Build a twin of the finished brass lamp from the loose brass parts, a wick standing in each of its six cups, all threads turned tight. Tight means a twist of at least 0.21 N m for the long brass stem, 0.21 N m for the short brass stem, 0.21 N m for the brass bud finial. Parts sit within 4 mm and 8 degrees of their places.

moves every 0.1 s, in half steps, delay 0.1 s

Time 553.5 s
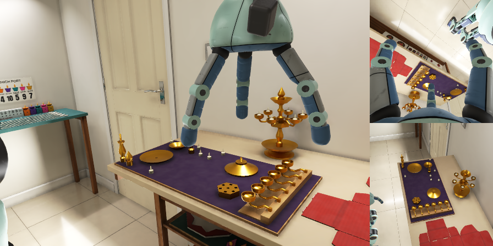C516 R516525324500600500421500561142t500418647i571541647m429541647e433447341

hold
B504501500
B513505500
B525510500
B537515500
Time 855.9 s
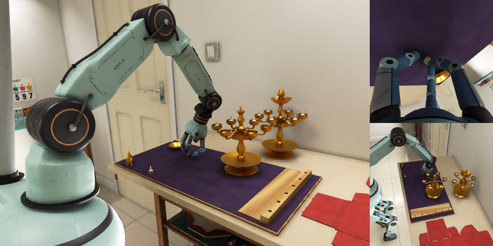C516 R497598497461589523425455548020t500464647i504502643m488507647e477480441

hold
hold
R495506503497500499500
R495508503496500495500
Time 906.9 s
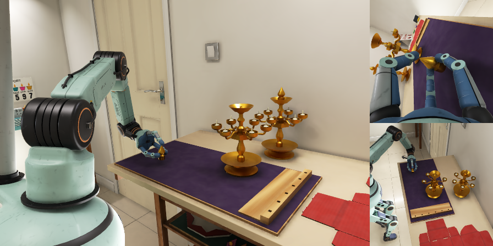C516 R471592483566523428485597517033t500463647i517507650m482507650e433509477

hold
R500500500
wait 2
R500500500
R500504500
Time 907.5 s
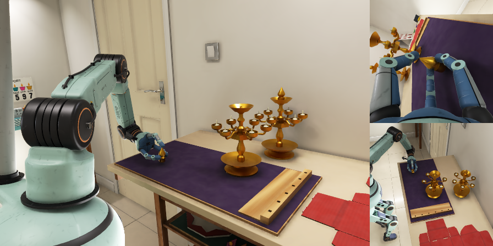C516 R471594483566523428485597517033t500463647i517507650m482507650e433510477

R500506500
R500506500
R500506500
R500506500
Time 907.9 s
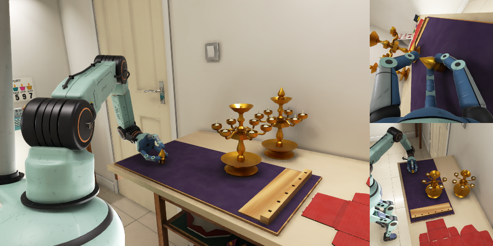C516 R471595483566523428485597517033t500463647i517507650m482507650e433511478

R500506500
R500506500
hold
R500502500
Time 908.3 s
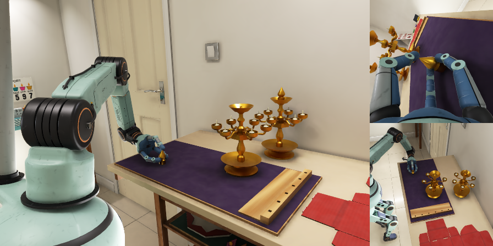C516 R471597483566522428485597517033t500463647i517507650m482507650e433512478

R500502500
R500502500
R500502500
R499504498
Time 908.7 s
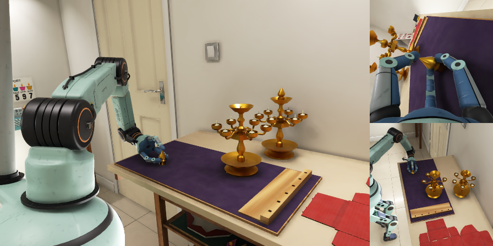C516 R471597483566523428485597517033t500463647i517507650m482507650e433513478

R500500500
hold
hold
hold
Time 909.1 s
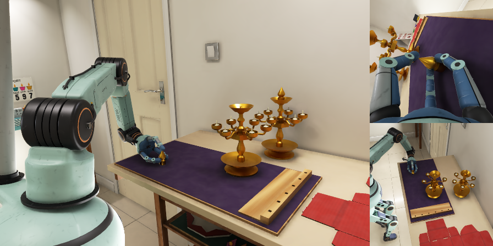C516 R471597483566523428485597517033t500463647i517507650m482506650e432513478

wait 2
Rt500494500i502502500m498502500
Rt500492500i506504499m493504500
Ri506504499m494504499
Ri506503499m493504499
Ri507505500m494505499
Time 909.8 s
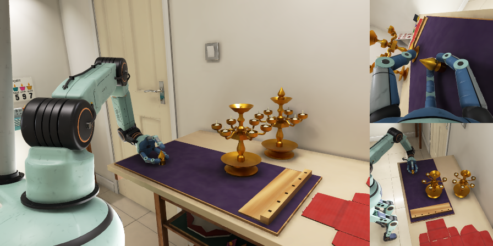C516 R471597483566523428485597517046t500456647i522510649m477510650e432513478

Ri506505499m496505499
Ri504504498m498504498
hold
hold
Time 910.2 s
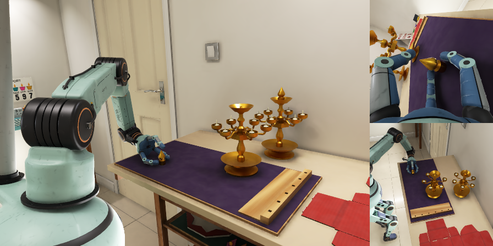C516 R471597483566523428485597517055t500455647i527515648m473515648e432513478

hold
hold
R499492498508500507500i511507500m489507500
R499486498515500513500
R502484499520500519500m491506499
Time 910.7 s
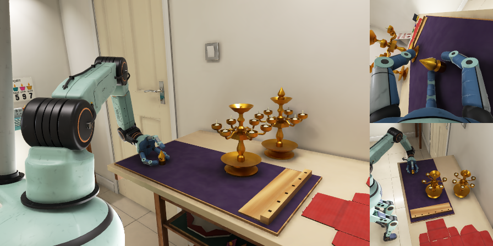C516 R470596483565528429482596521064t500455647i533518647m468518647e433507477

R502486499524500524500
R502486499527500525500
R502486499527500525500
R502486499527502525500m499500500
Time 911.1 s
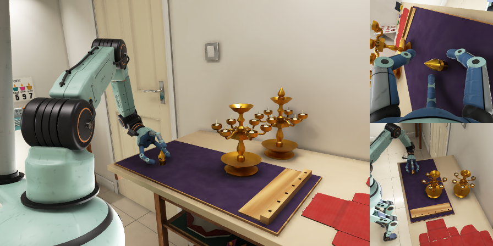C516 R471594483559550437466586537073t500455647i539522647m462522646e436492469

R502486499528502527500
R502488499527500525500
R502486499527500525500
R501488497527502525500
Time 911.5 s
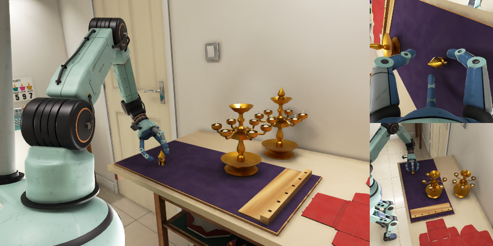C516 R471592483547572450451569553073t500455647i539522647m461522646e440478459

R503488497528500527500
R505488496527500525500
R504488498527500525500
R504488498527500525500
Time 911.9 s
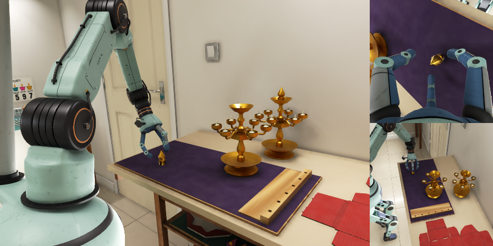C516 R471590482532589467440546565073t500455647i539522647m461522646e444467447

R504488498527500525500
R503488497527502525500
R503490497525502526500
R505490496525500526500
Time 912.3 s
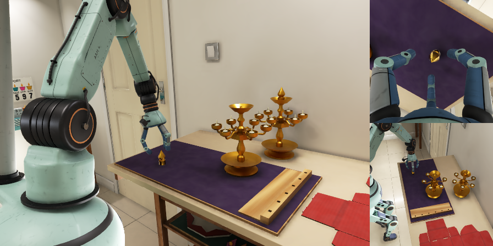C516 R471588482514598486434520572073t500455647i539522647m461522646e447460437

R505490497526500523500
R504492498517500514500
hold
hold
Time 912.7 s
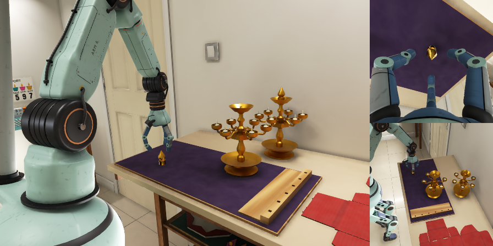C516 R471586482501600501432500574073t500455647i539522647m461522646e449457431

hold
hold
hold
hold
R499524498t500512500i489494500m510494500
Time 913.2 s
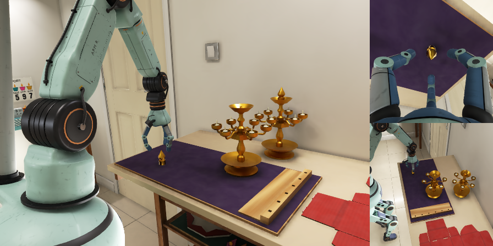C516 R471586482501600500432500574073t500455647i539522647m461522646e449457431

R498544496
R501546497t500513500i489494500m510494500
R502538499t500513500i488493500m511494500
R500522500t500513500i489494500m511494500
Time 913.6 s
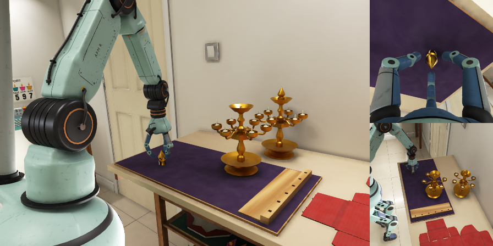C516 R471595482500600500432500574044t500471647i526515647m473516647e452462437

Rt500513500i488493500m511494500
Rt500506499i494497499m511494499
Rt500501499i494497499m505497499
Rt500507497i492495496m506497497
